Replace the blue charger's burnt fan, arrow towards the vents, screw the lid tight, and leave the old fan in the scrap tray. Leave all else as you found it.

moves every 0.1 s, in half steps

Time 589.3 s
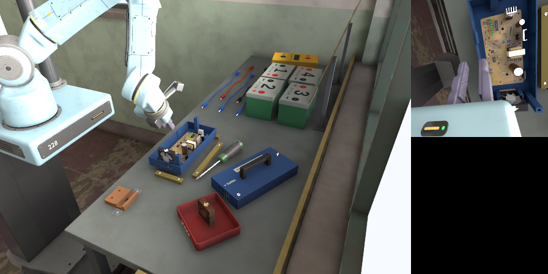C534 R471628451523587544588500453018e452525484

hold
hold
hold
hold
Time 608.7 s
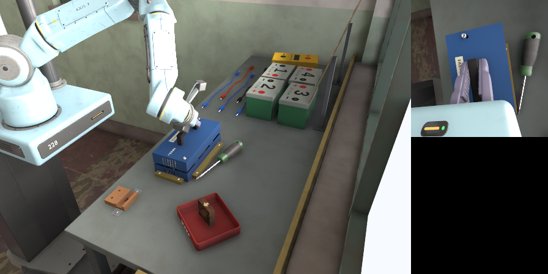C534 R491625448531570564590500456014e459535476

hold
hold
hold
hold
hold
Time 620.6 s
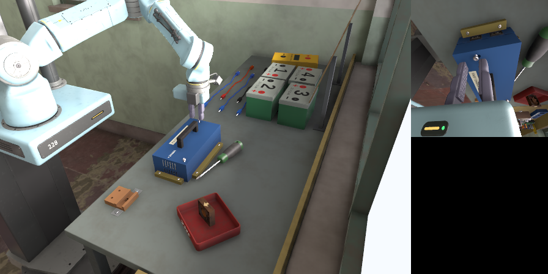C534 R493628461500600500590500456020e443549520

hold
hold
hold
hold
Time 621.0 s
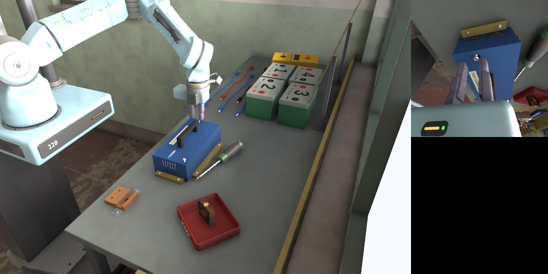C534 R493628461500600500590500456020e443549520

hold
hold
hold
hold
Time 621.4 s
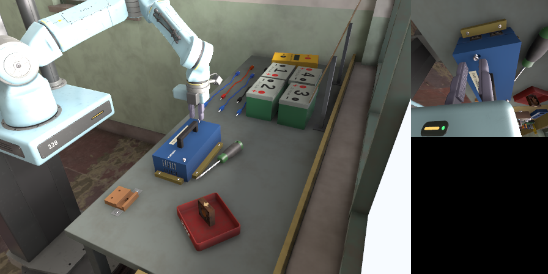C534 R493628461500600500590500456020e443549520

R502508499500500500496
R503514500e505500494
R503516500e504492492
R498512501e502490493
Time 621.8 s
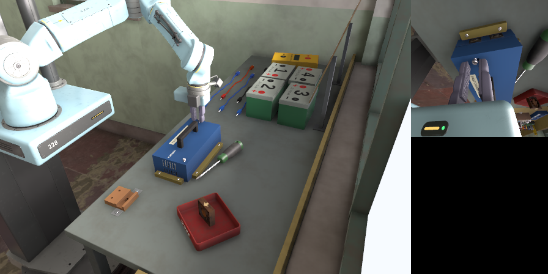C534 R493630461500600500590500456016e443549519

R497508500e501488494
R498504501e499486496
R498502501e501490494
hold
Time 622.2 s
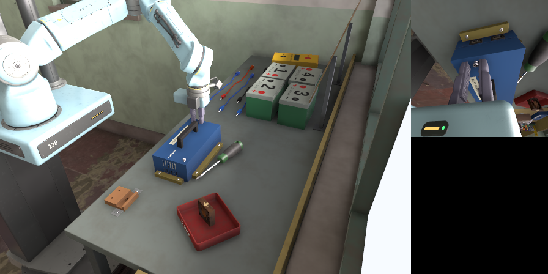C534 R493631462500600500590500456016e444546518

hold
R500500500500502500491
hold
hold
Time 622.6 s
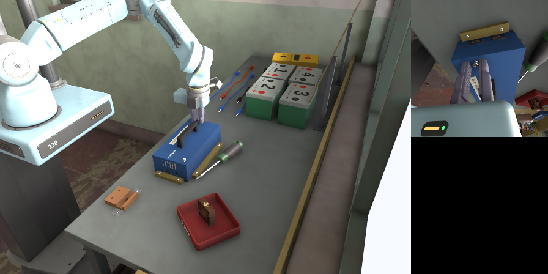C534 R493631462500600500589500455009e444546518

hold
hold
R500500500500498500497
hold
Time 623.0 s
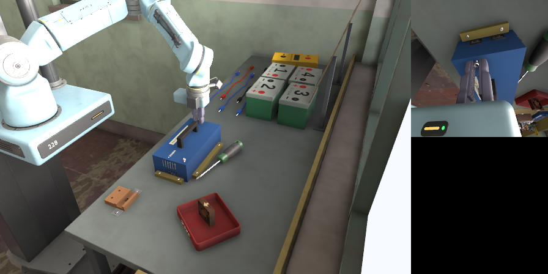C534 R493631462500600500590500455007e444546518

hold
R500502500503500498500
R500502500509502495500
R500502500515502493500
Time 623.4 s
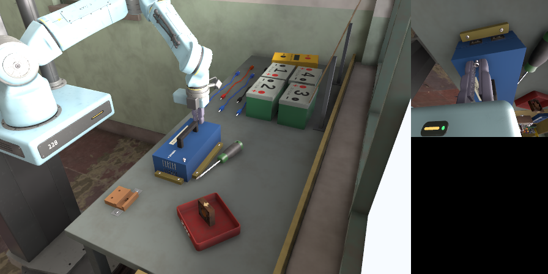C534 R493631462502600503590500456007e444545517

R500502500518500491500
R500502500520500490500
R500502500521500491500
R501504502523500490500
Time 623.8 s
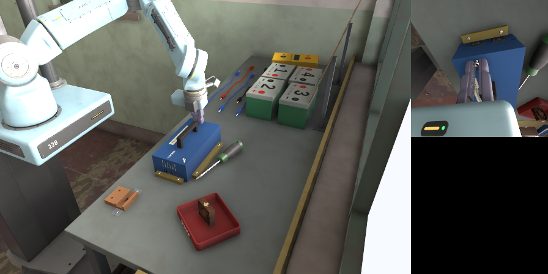C534 R493631461507599513590500456007e446541512

R501504502523500490500
R501502502520500490500
R501502502518500491500
hold
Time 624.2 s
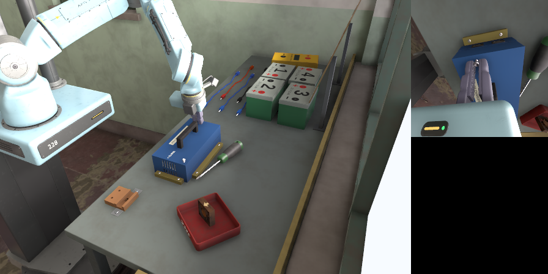C534 R493631461511597522590500456007e448539508

hold
R501500502
R501498502
R501496502503500500500
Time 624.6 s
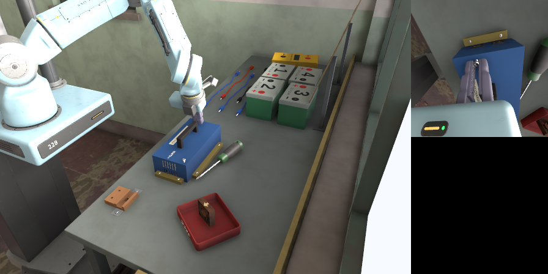C534 R493631461512596524590500456007e448538507

R501496502497500502500
R503498500492500503500
R504500495489500506504
R504500492488502507500
